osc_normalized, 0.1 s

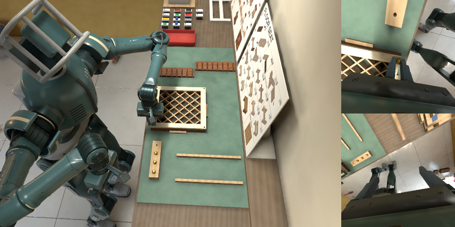R 360 -298 1188, 0 0 -100, 0 -100 0, 110. L 326 143 917, 0 1 -100, -97 -24 0, 13. Base. Camera 682 -624 2057, -20 58 -79, 95 30 -2

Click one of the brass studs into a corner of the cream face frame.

[0.000, 0.000, 0.000, 0.000, 0.000, 0.000, -1.00, 0.000, 0.000, 0.000, 0.000, 0.000, 0.000, 1.00, 0.000, 0.000, 0.000]
